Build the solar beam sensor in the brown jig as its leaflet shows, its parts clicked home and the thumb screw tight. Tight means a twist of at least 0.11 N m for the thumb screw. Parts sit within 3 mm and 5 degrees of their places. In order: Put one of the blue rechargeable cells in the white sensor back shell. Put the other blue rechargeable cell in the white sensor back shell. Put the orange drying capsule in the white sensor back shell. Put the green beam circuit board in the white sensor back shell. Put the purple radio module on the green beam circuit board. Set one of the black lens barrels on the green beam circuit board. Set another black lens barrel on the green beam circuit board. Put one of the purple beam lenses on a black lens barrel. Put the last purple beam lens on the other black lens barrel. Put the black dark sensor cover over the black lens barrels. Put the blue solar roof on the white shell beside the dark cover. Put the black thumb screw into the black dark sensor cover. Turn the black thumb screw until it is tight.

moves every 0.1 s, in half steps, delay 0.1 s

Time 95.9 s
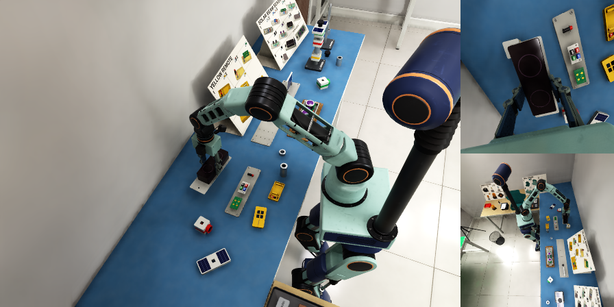C551 R463781464500600500585500447055e511654418

R600500575
R598500573501498499500
R595498574500496497500
R597500575
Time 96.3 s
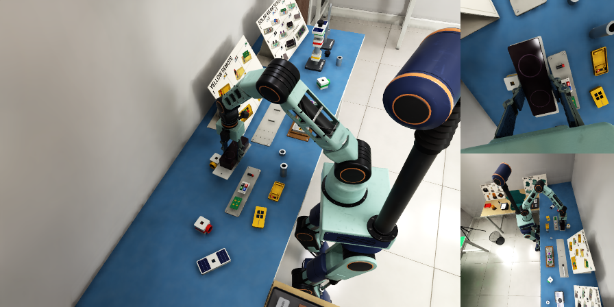C551 R484781480499600500586500449055e519649429

R598500576501498499500
R598500573501498499500
R598498573501496499500
R598498576
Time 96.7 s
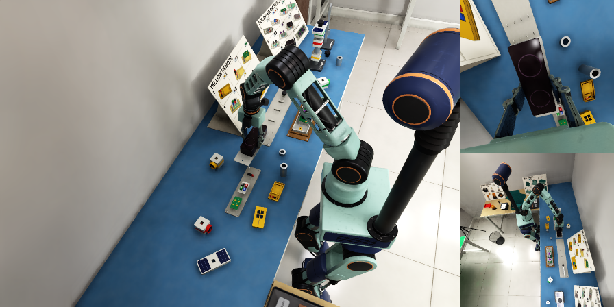C551 R506781496500600500587500451055e527647440

R598500576500498500500
R598500573500498500500
R598500573501496499500
R600498575
